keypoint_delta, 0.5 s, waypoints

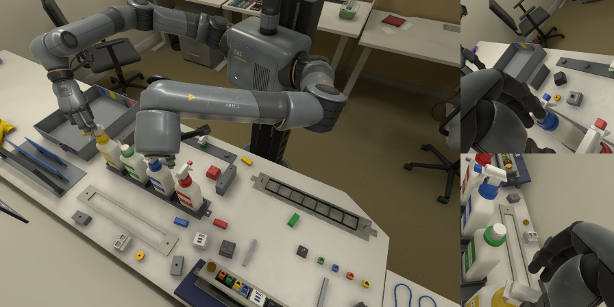R -459 524 534, 0 100 1, 36 1 -93, 34, tips 16 22 123, 26 72 125, 6 72 125, -13 40 66. L -171 479 354, -2 100 1, 56 2 -83, 36, tips 17 -21 124, 26 -73 125, 6 -73 124, -13 -40 66. Base. Camera 794, 0 79 61, 100 0 0

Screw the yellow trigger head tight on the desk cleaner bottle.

R502500500488500499511501500t500500500i500500500m500500500r500500500 L501500500502500496497500503t500501500i500500500m500500500r500500500
